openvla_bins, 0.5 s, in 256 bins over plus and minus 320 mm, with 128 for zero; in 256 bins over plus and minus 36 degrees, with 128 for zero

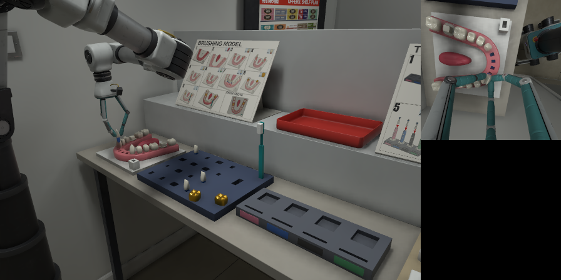R -361 -24 1166, 9 92 37, -92 22 -33, 8, tips 0 -18 201, 6 3 198, -5 3 198. Base. Camera 466, -3 -93 -36

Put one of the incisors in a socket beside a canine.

128 134 131 128 132 129 0 128 128 128 128 128 128 128 128 128 128 128 128
